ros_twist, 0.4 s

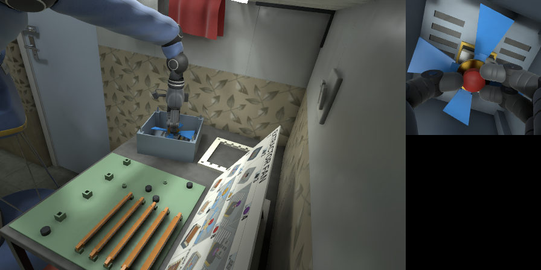R 610 -620 73, -1 1 -100, 54 84 0, 19, tips 0 -23 159, 15 17 160, -15 19 160. Base. Camera 143 -1279 521, 60 62 -50, 76 -65 11

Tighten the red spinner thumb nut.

twist: {linear: {x: -0.002, y: -0.001, z: 0.000}, angular: {x: -0.01, y: 0.00, z: -1.80}}
gripper: {position: 0.004}
thumb: {thumb_x: 0.000, thumb_y: 0.000, thumb_z: 0.000}
index: {index_x: 0.000, index_y: 0.000, index_z: 0.000}
middle: {middle_x: 0.000, middle_y: 0.000, middle_z: 0.000}
cmd_vel: {linear: {x: 0.000, y: 0.000}, angular: {z: 0.000}}
